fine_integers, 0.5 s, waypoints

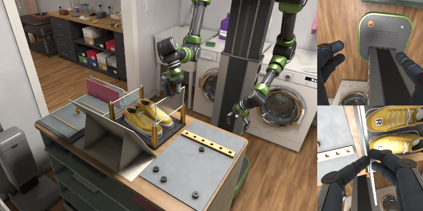R 544 -117 1133, 2 -16 -99, -9 -98 16, 0, tips 0 -8 145, 12 6 146, -12 7 146. L 186 141 827, 0 0 -100, 0 -100 0, 83, tips 0 51 145, 12 -49 147, -12 -50 146. Base. Camera 1411 441 1748, -67 -49 -55, -59 81 0
54401,-11656,113317,29782,-1340,408,0,0,-813,14456,1151,614,14598,-1152,701,14590,18604,14107,82698,-31388,-2,68,8341,0,5101,14509,1151,-4945,14656,-1152,-4955,14636,0,0,0

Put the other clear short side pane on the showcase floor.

54178,-11691,112262,29785,-1334,424,0,0,1405,13245,1151,-1859,13201,-1151,-1287,13493,18615,14121,82693,-31373,-2,67,8355,0,5127,14507,1152,-4933,14650,-1151,-4960,14617,3,-16,-3
